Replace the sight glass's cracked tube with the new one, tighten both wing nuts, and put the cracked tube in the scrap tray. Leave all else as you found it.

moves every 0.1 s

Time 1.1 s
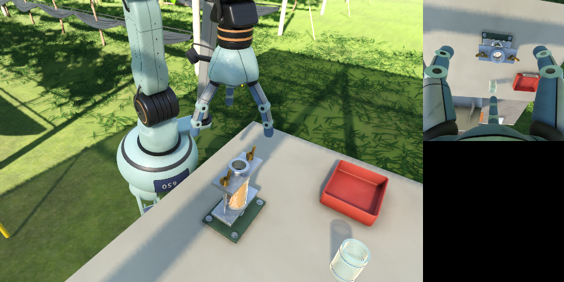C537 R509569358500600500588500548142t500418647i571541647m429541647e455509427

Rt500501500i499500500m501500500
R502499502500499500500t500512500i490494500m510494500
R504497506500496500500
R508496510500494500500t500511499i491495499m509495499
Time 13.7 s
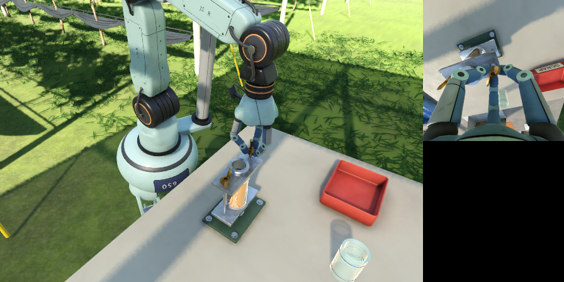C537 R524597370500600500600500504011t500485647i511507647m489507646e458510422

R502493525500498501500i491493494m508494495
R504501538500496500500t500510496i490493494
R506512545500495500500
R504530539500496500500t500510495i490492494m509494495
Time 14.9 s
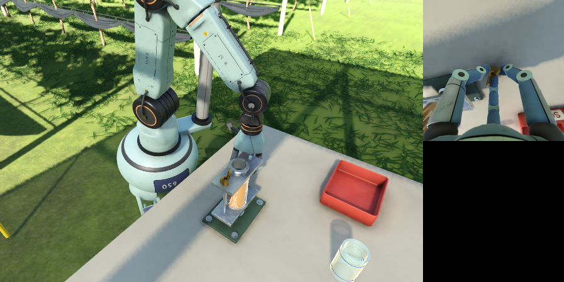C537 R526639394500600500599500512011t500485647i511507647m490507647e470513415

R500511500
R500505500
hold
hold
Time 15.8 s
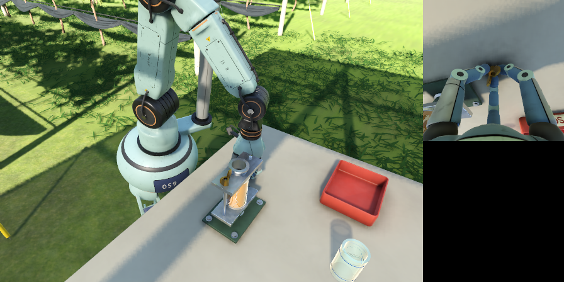C537 R526642394500600500599500512015t500483647i513508647m488508647e472514414

R500499500t500482499i517509499m482509499
Rt500487499i514507500m486508500
Rt500493500i509504501m491505501
Ri503501500
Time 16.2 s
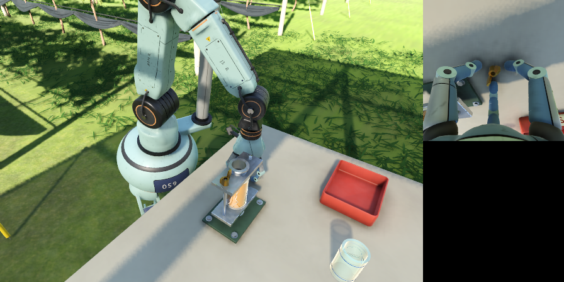C537 R526642394500600500599500512048t500468646i527516647m473516646e472514414

hold
R500498500
R499488500
R499475500
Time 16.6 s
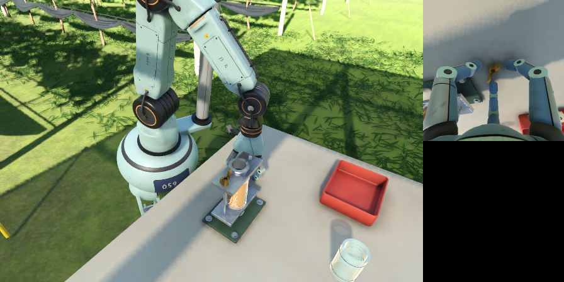C537 R526638394500600500599500512049t500468647i528516646m472516647e470513415

R499461500500501500500
R499452498500503500500
R498446495500507501500
R497442491500511501500
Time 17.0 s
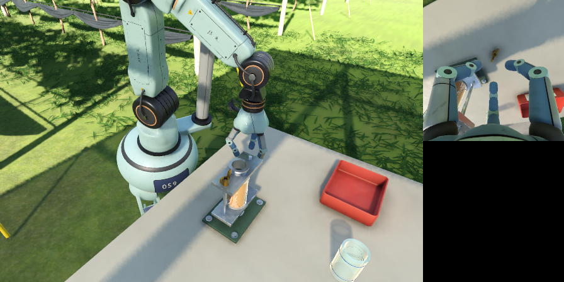C537 R525616393500600500600500504049t500468647i528516646m472516647e457510421

R494441485501519500500
R491444479501527500500
R488451471500537501500
R486460464500545501500
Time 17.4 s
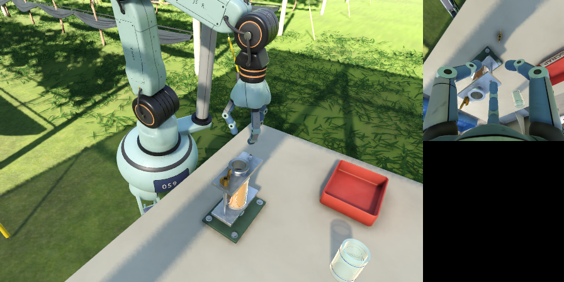C537 R521593382500600500591500459049t500468647i528516646m472516647e449509426

R485473460500550501500
R484485458500553501500
R484494459499553501500
R485499459499553500500
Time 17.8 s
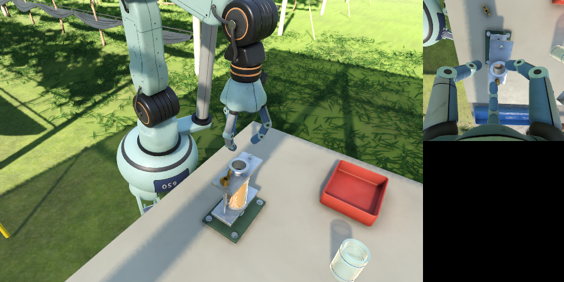C537 R514587364500600501534501406049t500468647i528516646m472516647e454509426

R485501459499552500500
R484502458499552501500
R484502459500551501500
R486503463499546500500
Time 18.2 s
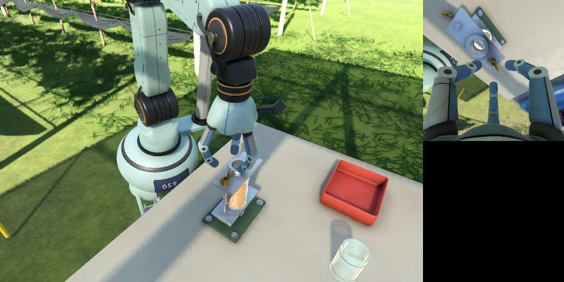C537 R507587346500600501458501409049t500468647i528516646m472516647e461511420

R491507475499532500500
R495510488499517500500
R498508496
R500502499499501501500
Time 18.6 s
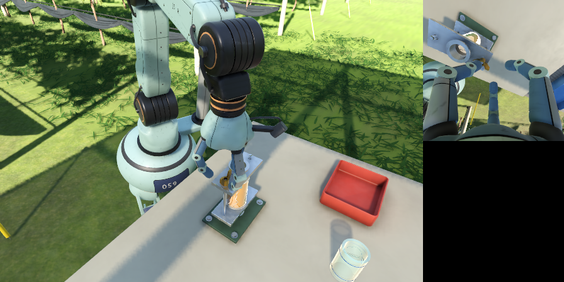C537 R505591341500600500438500421049t500468647i528516646m472516647e464512416

R500500500
R500500501500500500500
hold
R500500500
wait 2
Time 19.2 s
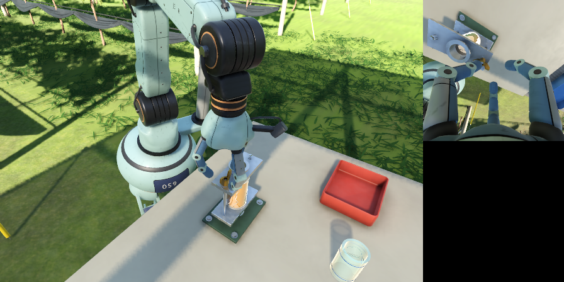C537 R505590341500600500438500422049t500468647i528516646m472516647e464512416

R502508499
R503516498
R502518498
R501517500
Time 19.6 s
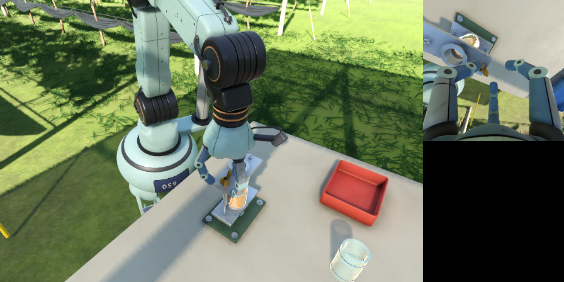C537 R506596341500600500438500422049t500468647i528516646m472516647e465512414

R500509505
R499503509
R497500510
R495500508
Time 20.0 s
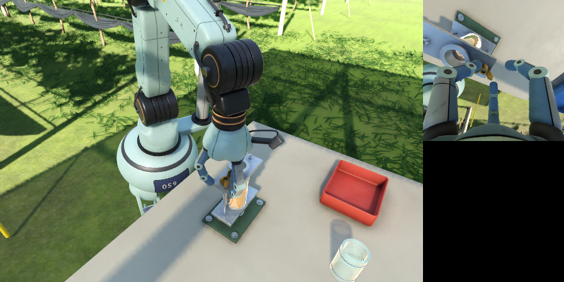C537 R506598344500600500438500422049t500468647i528516646m472516647e463512416

R493500506
R492500507
hold
hold
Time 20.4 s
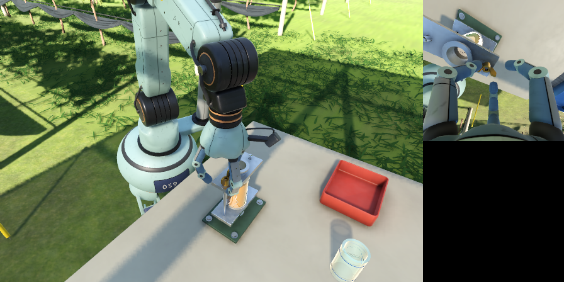C537 R505598345500600499437500422048t500468647i528516646m472516647e462511418

R495500504
hold
hold
hold
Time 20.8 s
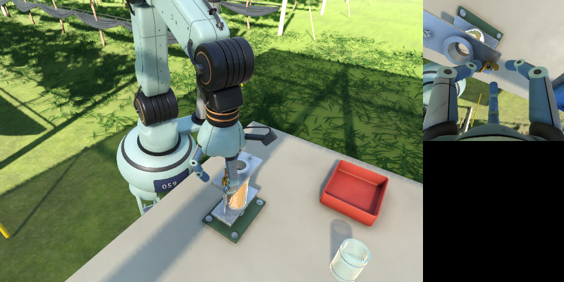C537 R503598346500600500438500422049t500467647i528516646m472516647e462511418

Rt500501499
R498500500
R489500498
R482499494
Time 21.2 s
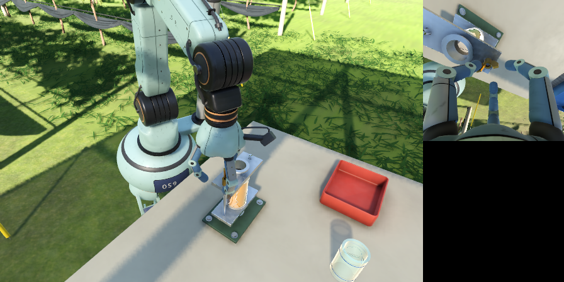C537 R502599346500600500438500422050t500466646i528516646m472516647e462511419

R484499487
R491500480t500504500
R504500478t500506499
R515500482t500508499
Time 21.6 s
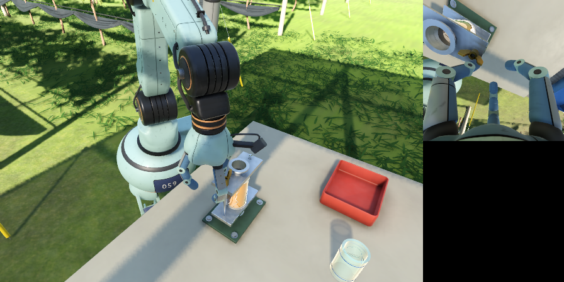C537 R498598339500600501438500421050t500466647i528516646m472516647e464512415

R521500494
R522500506
R514500516
R504500521t500496501
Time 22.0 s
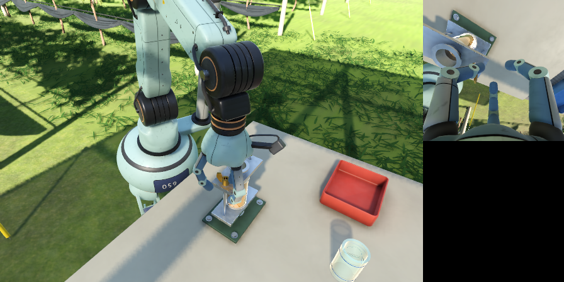C537 R506598340500600500438500421044t500474645i528516646m472516647e465512413

R492500519t500494501
R482500512t500493501
R478500501t500494501
R480500490
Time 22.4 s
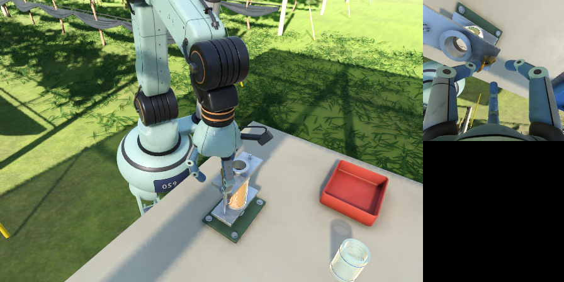C537 R500598345500600500438500422050t500465647i528516646m472516647e461511419

R489500481
R500500478t500504500
R512500481t500507499
R524500486t500508499
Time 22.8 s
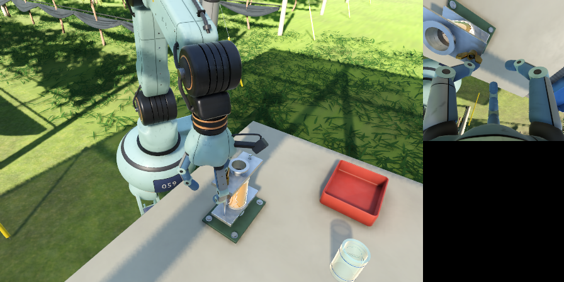C537 R499598338500600501439501421051t500464647i528516646m472516647e464512414

R524501500t500506499
R517500514
R505500521
R494500521t500496501
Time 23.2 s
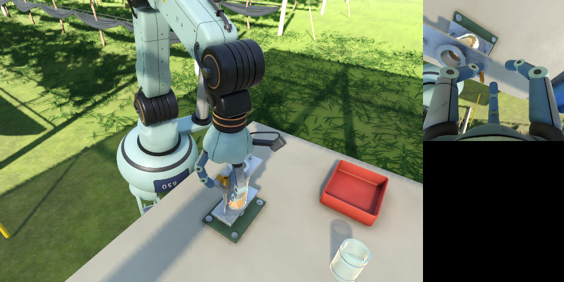C537 R506598342500600500438500421045t500473646i528516646m472516647e464512415

R484500514t500495501
R479499504t500495501
R480499492t500497500
R486500482
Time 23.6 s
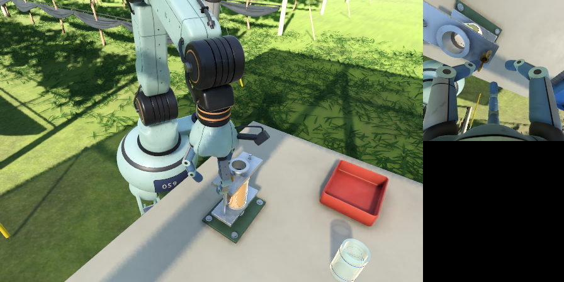C537 R499598344500600500438500422051t500464647i528516646m472516647e462511419

R498500478t500503499
R509500480t500507499
R521500485t500509499
R525501497t500506499
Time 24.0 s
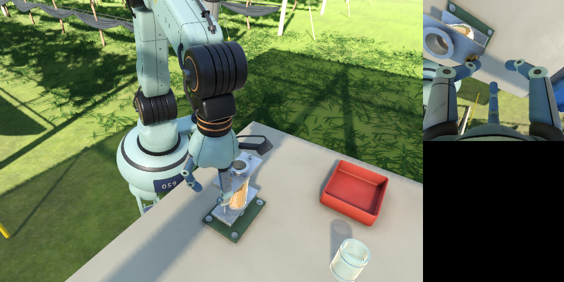C537 R501598337500600500439500421048t500469646i528516646m472516647e465513413

R518500511t500502500
R509500520500499500500
R499500520500493500500t500497501
R490500515500486500500t500495501
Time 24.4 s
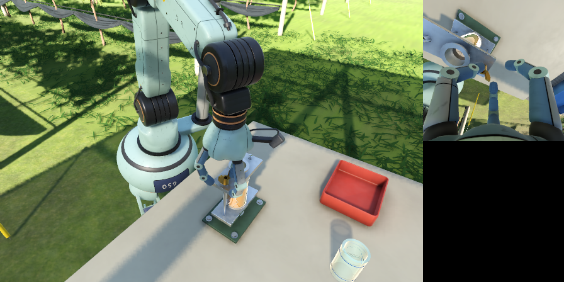C537 R506598344499600500442500418045t500473646i528516646m472516647e463512416

R484499504500483500500t500494501
R482499493500483500500t500495501
R489500482500483500500
R499500476500482500500
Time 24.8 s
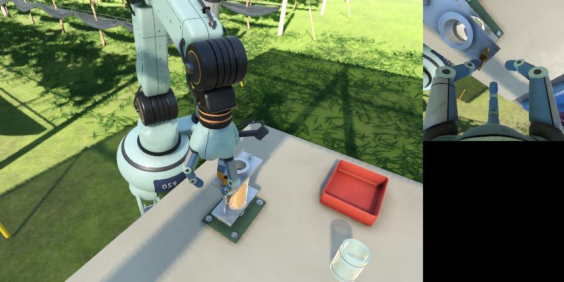C537 R500597342500600500464500407052t500463647i528516646m472516647e463511417

R512500478500482500500t500504499
R521500485500483500500t500506499
R529500496499484500500t500507499
R527500508499484500500t500505499
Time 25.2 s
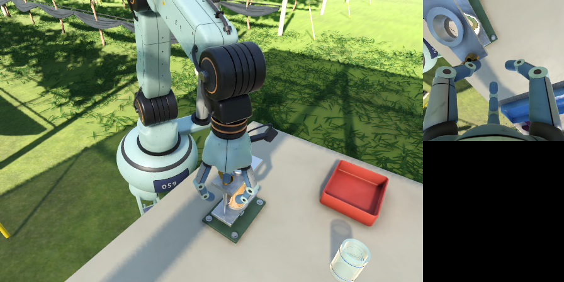C537 R507597336499600500491500400048t500468647i528516646m472516647e467514410

R517501518500484499500
R505500522500483499500
R493500518500483500500t500497501
R485500511500483500500t500496501
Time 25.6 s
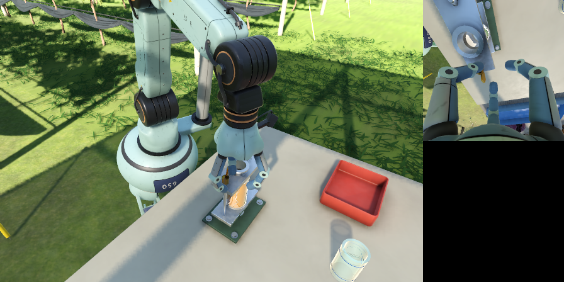C537 R510597344500600500516500401047t500471646i528516646m472516647e465512414

R485500498500483500500
R488500489500484500500t500498500
R494500491500491500500
R498500496500497500500
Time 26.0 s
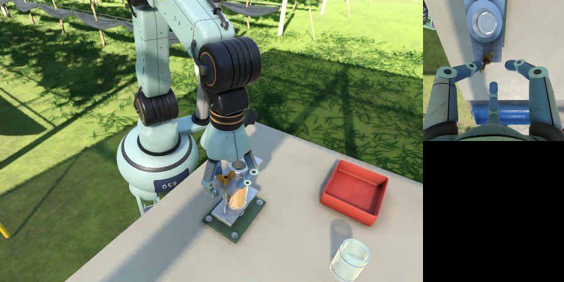C537 R505597342500600500537500407049t500468646i528516646m472516647e464512415

hold
hold
R502502508m501499499
R504504515t500504499i494497499m507496498
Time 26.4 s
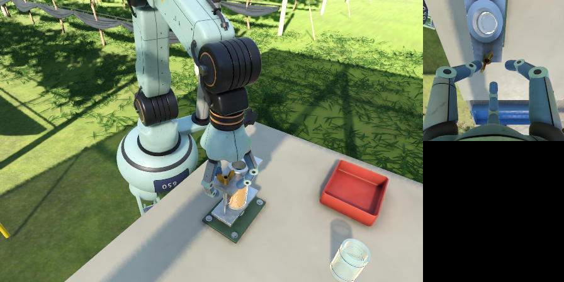C537 R505598343500600500537500407049t500468646i528516646m472516647e464512416

R504506516t500503500i497499500m502499500
R504507512t500506499i492496498m508496498
R502505506t500499501i501500501m499500501
Rt500499501m498501501
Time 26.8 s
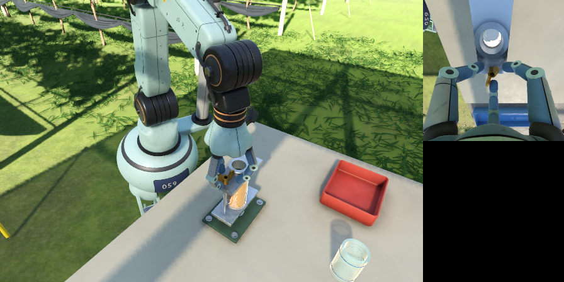C537 R507600348500600500537500407037t500472646i523513645m478513645e462511418

hold
hold
hold
R499500500500498500500t500506500i495498500m505497500
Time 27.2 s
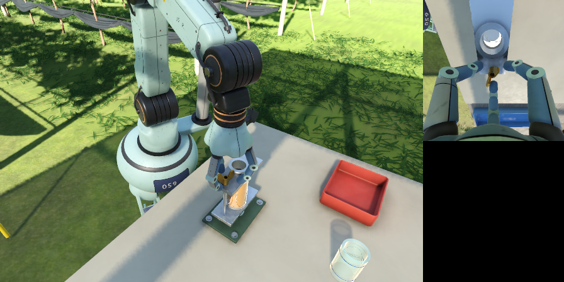C537 R507600348500600500537500407043t500470647i526514647m475515647e462511418

R499500500500497500500
R499500500500498500500t500506500i495497500
Rt500506500i495497500m505497500
Rt500506500i495497500m505497500
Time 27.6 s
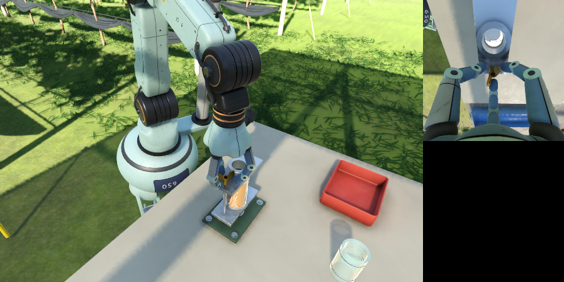C537 R506600348500600500540500408030t500477647i520512647m480512647e462511418

Rt500506500i495497500m505497500
Rt500506500i495497500m505497500
Rt500506500i495497500m505497500
Rt500506500i495497500m505497500
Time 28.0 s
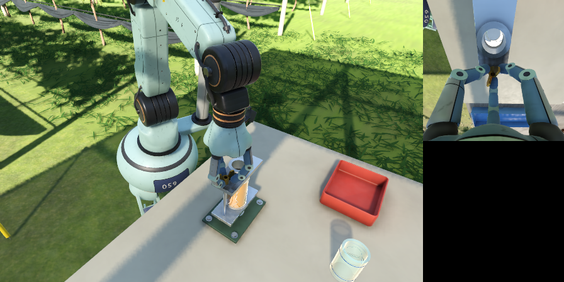C537 R506600348500600500540500408017t500484647i515509647m485509647e462511418

Rt500500499i494497499m501499499
Ri494496499
Rt500502499i498498499m502498499
Rt500508498i496497498m506496498
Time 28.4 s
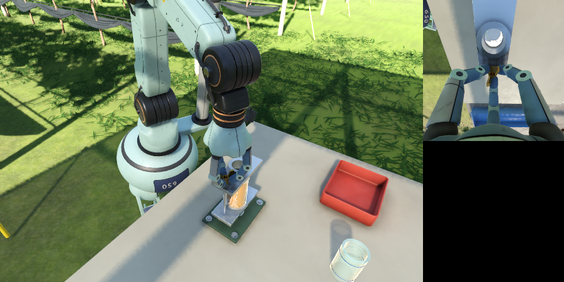C537 R506600348500600500540500408014t500484647i511507648m487508647e462511418

Rt500511497i493495496m510494496
R500498500t500510496i493495495
R500497500i493494495m508493496
hold
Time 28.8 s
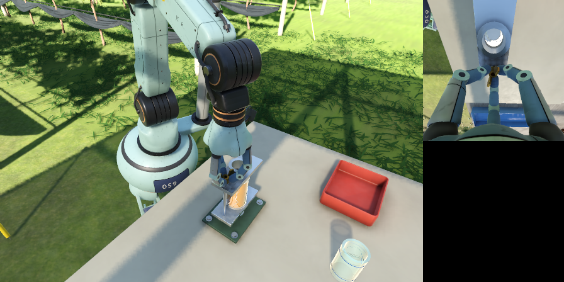C537 R506599348500600500540500408011t500486647i511507647m489508647e462511418

R500499500
hold
hold
R500494500
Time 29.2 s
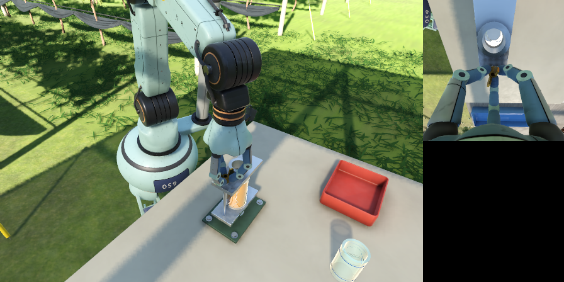C537 R506599348500600500540500408011t500486647i511507647m489508647e462511418

R498488501500498500500m507492495
R487488505500489500500
R475492508500478500500
R462501512500468500500
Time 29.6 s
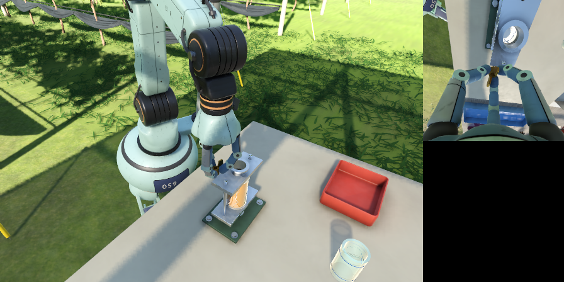C537 R499595351500600500561500420011t500486647i511507647m488508647e459510423

R455511515500461500500t500510495i492494495m508491494
R462528513500467501500t500511495i491493495m509490494
R473545509500476501500m510490494
R484554505500485501500
